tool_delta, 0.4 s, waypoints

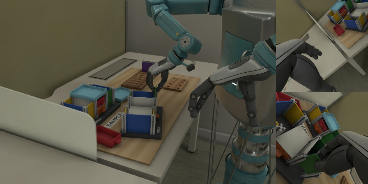R 80 403 952, -5 98 18, -100 -5 1, 0, tips 15 40 124, 24 54 125, 7 53 125. L 183 257 469, 0 100 0, 91 0 -40, 96, tips 15 12 123, 21 -106 124, 4 -106 125. Base. Camera 1278, 1 40 92, 100 -2 0

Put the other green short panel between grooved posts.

R506498532499501500500t500516494i499493498m499492495 L500500500 B500500500
